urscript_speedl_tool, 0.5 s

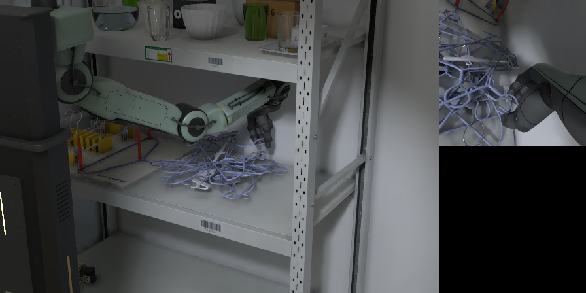R 140 795 2214, 15 99 4, -44 3 90, 36, tips 20 24 149, 31 83 150, 8 76 150, -13 48 80. Base. Camera 901, 0 35 94, 100 1 0

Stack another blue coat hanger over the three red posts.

speedl(in_tool([0.000, 0.000, 0.000, 0.00, 0.00, 0.00]), a=5)
rq_move(185)
set_thumb([0.000, 0.000, 0.000])
set_index([0.000, 0.000, 0.000])
set_middle([0.000, -0.016, 0.001])
set_ring([0.000, 0.000, 0.000])
set_base([0.000, 0.000, 0.000])
